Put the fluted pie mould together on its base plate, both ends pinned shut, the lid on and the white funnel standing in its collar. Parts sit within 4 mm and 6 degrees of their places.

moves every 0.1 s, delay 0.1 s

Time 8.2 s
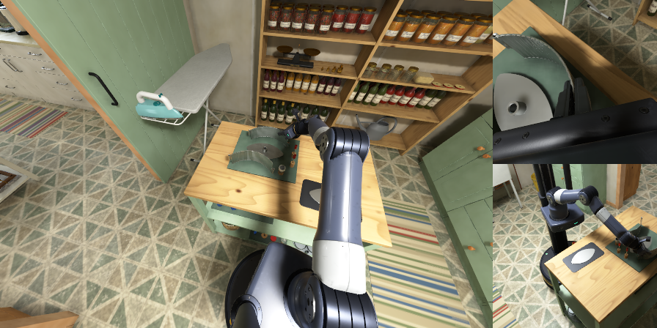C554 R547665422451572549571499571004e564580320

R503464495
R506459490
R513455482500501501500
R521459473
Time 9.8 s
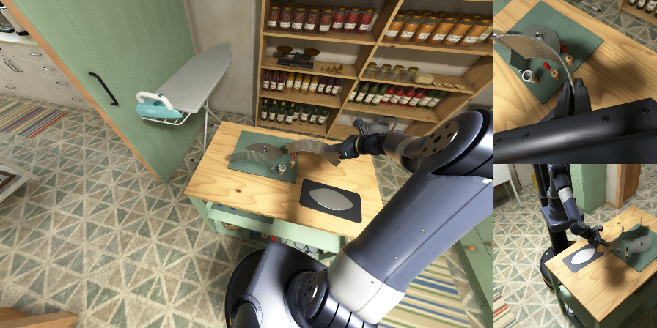C554 R593639364455572552575499566004e581542281

R532510458
R532516459500501500500
R529523462
R528529464
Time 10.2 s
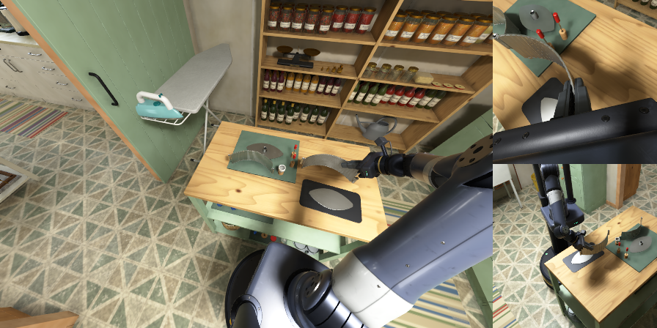C554 R606646347455572553576499565004e590543275

R523531471
R519530476
R513524483
R508517488
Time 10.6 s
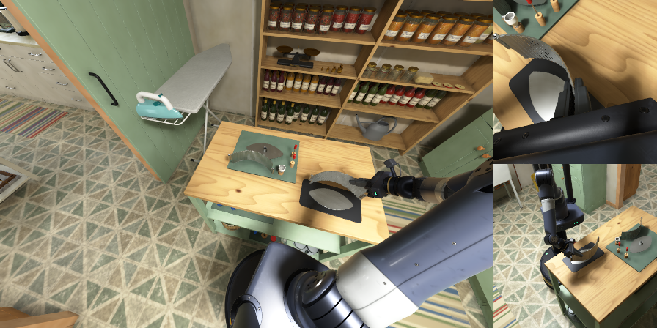C554 R615659337455572553576499565004e600549275

R504509494
hold
hold
hold
R499499499
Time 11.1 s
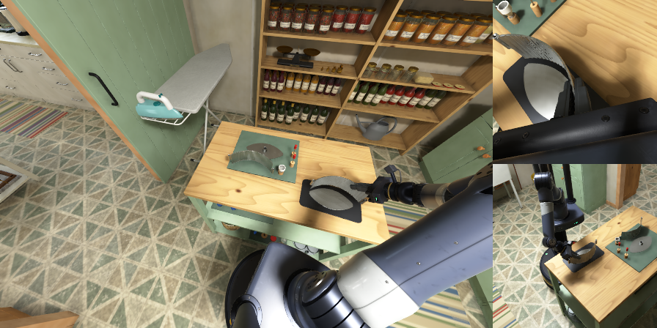C554 R616661335455572553576499565004e601550275

hold
R499499500
hold
R499499500
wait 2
R497505500
